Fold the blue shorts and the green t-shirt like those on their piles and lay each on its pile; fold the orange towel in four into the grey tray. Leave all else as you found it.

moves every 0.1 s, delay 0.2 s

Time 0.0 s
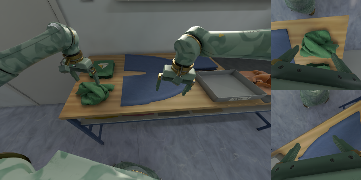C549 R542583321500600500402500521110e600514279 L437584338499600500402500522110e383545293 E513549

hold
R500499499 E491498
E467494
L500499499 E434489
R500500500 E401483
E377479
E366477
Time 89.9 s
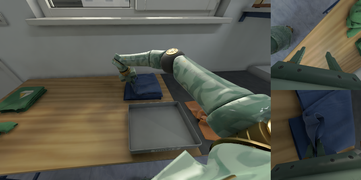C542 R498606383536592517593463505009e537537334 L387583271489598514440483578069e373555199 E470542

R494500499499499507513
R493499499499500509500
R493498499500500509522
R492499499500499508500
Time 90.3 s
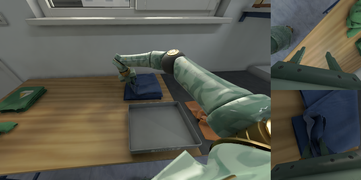C542 R496607382530594516595469506030e538538334 L387583271489598514440483578069e373555199 E470542

R493499499499499508515
R493499499499499509500
R493498499499500509515
R492498499499500508500
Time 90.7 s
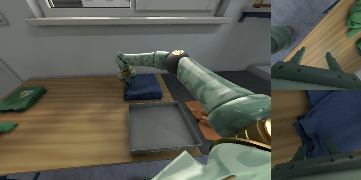C542 R492607382518597515598481507060e542539335 L387583271489598514440483578069e373555199 E470542

R493498499500500508500
R496499499
R499500499500500502500
hold
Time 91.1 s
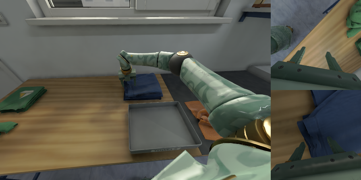C542 R489606382507599515599492507075e546540336 L387583271489598514440483578069e373555199 E470542

hold
hold
R501499500
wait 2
R500488498
R500476496
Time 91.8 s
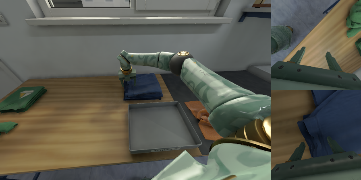C542 R489606382506599515599493507075e547541336 L387583271489598514440483578069e373555199 E470542

R500470495
R500473495500498500500
R502481492500492499500
R506490487500486498500
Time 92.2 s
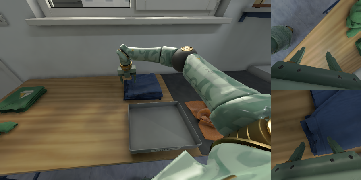C542 R489597380506599515599493508075e548536336 L387583271489598514440483578069e373555199 E470542

R507495485499483497500
R507496485499482497500
R507496484500482498500
R507495484500483498500
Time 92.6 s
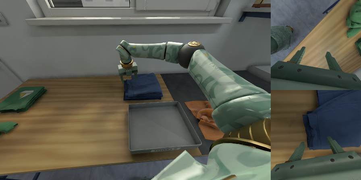C542 R491593375506599515595490528075e553532336 L387583271489598514440483578069e373555199 E470542

R507495485499483497500
R507496485499482497500
R507495485500482498500
R508495484500483498497
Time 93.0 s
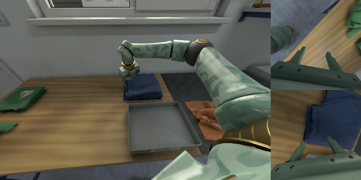C542 R494591369505598516585487552075e558530336 L387583271489598514440483578069e373555199 E470542

R508495484499483497500
R507495485499482497500
R507496485499482498500
R507496484500483498500
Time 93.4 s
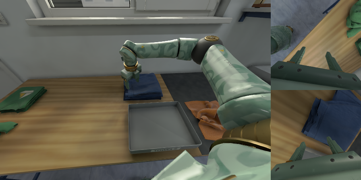C542 R497589362504598517567484572072e564527335 L387583271489598514440483578069e373555199 E470542

R507495484500483497500
R507495485500482497500
R507495485499482498500
R507496485499483498500
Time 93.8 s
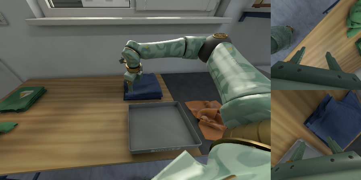C542 R500587356503598518545482587072e569525334 L387583271489598514440483578069e373555199 E470542

R507496484500483497500
R507495484500483497500
R507495485499482498500
R507495485499482498500
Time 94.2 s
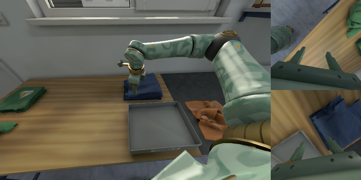C542 R503586349502598519521481596072e573523332 L387583271489598514440483578069e373555199 E470542

R507496484500483497500
R507496484500483497500
R507496485499482497500
R507495485499482498497
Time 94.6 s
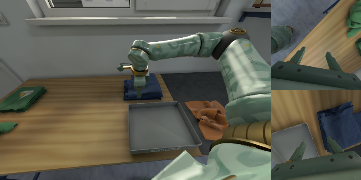C542 R505584343501598519494481598072e577521331 L387583271489598514440483578069e373555199 E470542

R507495485500483498500
R507496484500483497500
R507495484500483497500
R506495485499483498500
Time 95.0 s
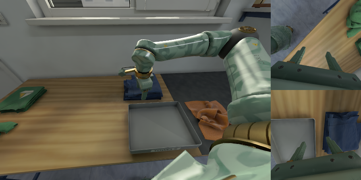C542 R508582337499598518468483593069e580520329 L387583271489598514440483578069e373555199 E470542

R504497491499489499500
hold
hold
hold
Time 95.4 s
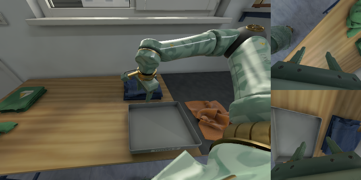C542 R510581332498598517450484585069e583519328 L387583271489598514440483578069e373555199 E470542

hold
B500504498
B501510495
B502517491
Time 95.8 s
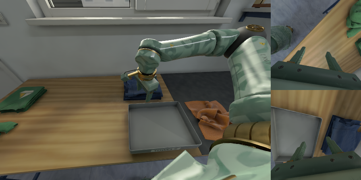C542 R510581332498599517450484585069e583519328 L387583271489598514440483578069e373555199 E470542

B503524488
B504531485
B505537481
B506543478
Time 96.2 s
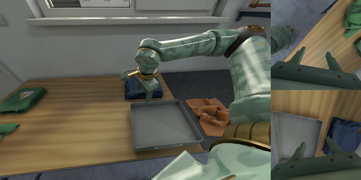C542 R510581332498599517450484585069e584519329 L387583271489598514440483578069e375555199 E470542

B506549475
B507554473
B508557471
B508560470
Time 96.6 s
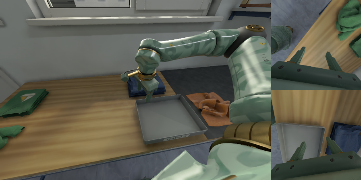C542 R510581332498599517450484585069e584519330 L387583271489598514440483578069e376555198 E470542

B508563468
B509565467
B509566467
R500500500 B509566467
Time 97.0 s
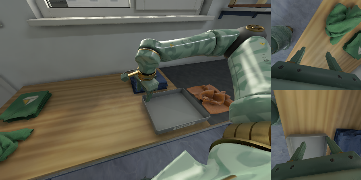C542 R510581332498599517450484585069e585519330 L387583271489598514440483578069e377555199 E470542

B509566466
B509564467
B509562469
B508559471
